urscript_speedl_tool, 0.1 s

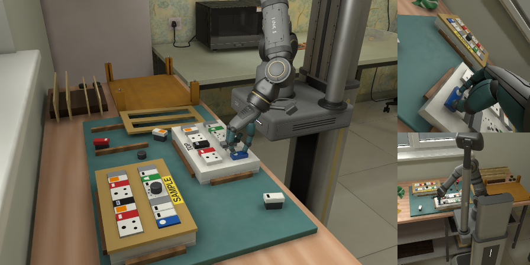R 103 441 753, 0 100 0, -94 -1 -35, 10, tips 13 23 105, 13 55 105, 5 37 62. Base. Camera 1321, 0 46 89, 100 0 0

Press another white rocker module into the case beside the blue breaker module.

speedl(in_tool([0.000, -0.005, 0.021, 0.00, 0.00, 0.00]), a=5)
rq_move(224)
set_thumb([0.000, 0.000, 0.000])
set_index([0.000, 0.000, 0.000])
set_middle([0.000, 0.000, 0.000])
set_base([0.000, 0.000, 0.00])
